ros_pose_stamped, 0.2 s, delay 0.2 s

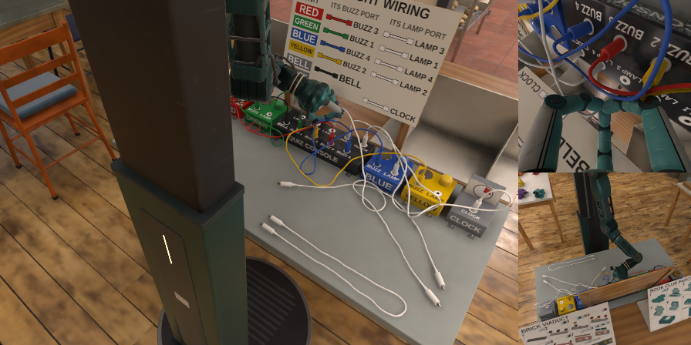R 466 -33 101, 54 -47 -69, 34 88 -33, 0, tips 0 -10 137, 5 3 135, -9 5 138. Base. Camera -417 -411 781, 57 43 -70, 60 -80 1
pose: {position: {x: 0.4659, y: -0.0333, z: 0.1009}, orientation: {x: 0.109, y: 0.914, z: -0.221, w: 0.323}}
gripper: {position: 0.0001}
thumb: {thumb_x: 0.0000, thumb_y: -0.0097, thumb_z: 0.1374}
index: {index_x: 0.0046, index_y: 0.0027, index_z: 0.1348}
middle: {middle_x: -0.0086, middle_y: 0.0050, middle_z: 0.1380}
base: {forward: 0.0000, left: 0.0000, turn_left: 0.000}

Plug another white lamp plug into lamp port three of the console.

pose: {position: {x: 0.4628, y: -0.0352, z: 0.0943}, orientation: {x: 0.107, y: 0.914, z: -0.222, w: 0.322}}
gripper: {position: 0.0134}
thumb: {thumb_x: 0.0000, thumb_y: 0.0091, thumb_z: 0.1204}
index: {index_x: -0.0151, index_y: -0.0082, index_z: 0.1137}
middle: {middle_x: 0.0164, middle_y: -0.0101, middle_z: 0.1110}
base: {forward: 0.0001, left: 0.0000, turn_left: 0.000}
